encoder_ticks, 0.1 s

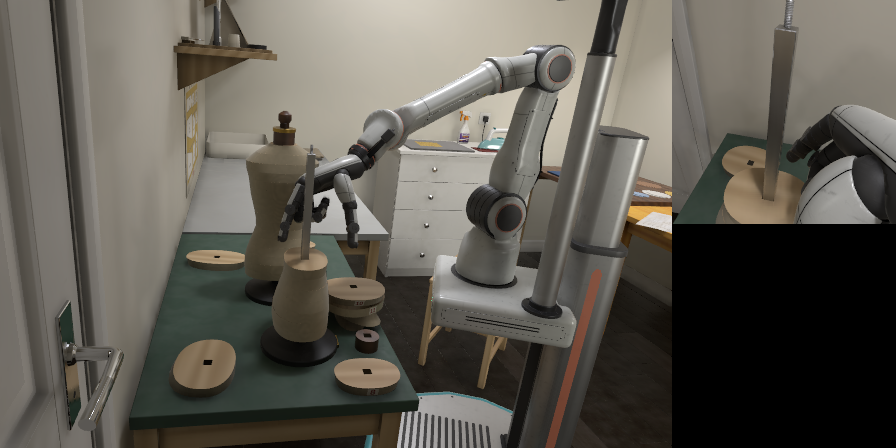R joints -26 -16 135 36 25 -20, 446 314 249, -9 47 -88, 97 26 4, 86, tips 21 -7 177, 21 140 178, 9 61 103, -14 57 90, -30 55 81. Torso joints 445. Base. Camera 232 1267 608, 17 -93 -32, -97 -21 8
1748,1864,3581,2462,2329,1817,86,21,-7,177,21,140,178,9,61,103,-14,57,90,-30,55,81,445,0,0,2048

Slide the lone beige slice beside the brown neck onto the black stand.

1718,1809,3602,2227,2344,2104,86,22,-7,177,21,139,178,9,61,105,-14,57,93,-30,55,84,445,0,0,2048
